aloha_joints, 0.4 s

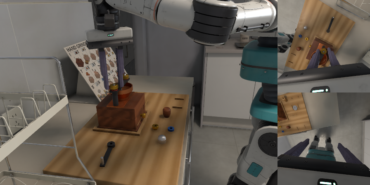R joints 128 13 -84 99 -51 97 -90, 305 7 347, 0 0 -100, 0 -100 0, 128. L joints 92 81 -79 87 90 -103 -28, 409 534 187, 1 0 -100, 57 82 0, 34. Torso joints 396. Base. Camera -36 998 415, 56 -74 -38, -81 -58 -5
[1.605, 1.422, -1.370, 1.526, 1.566, -1.800, -0.497, 0.27, 2.228, 0.223, -1.474, 1.729, -0.895, 1.685, -1.562, 1.00, 0.396, 0.000, 0.000, 0.000]

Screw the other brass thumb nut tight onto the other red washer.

[1.566, 1.425, -1.325, 1.532, 1.561, -1.801, 0.391, 0.27, 2.228, 0.222, -1.474, 1.729, -0.895, 1.685, -1.562, 1.00, 0.396, 0.000, 0.000, 0.000]
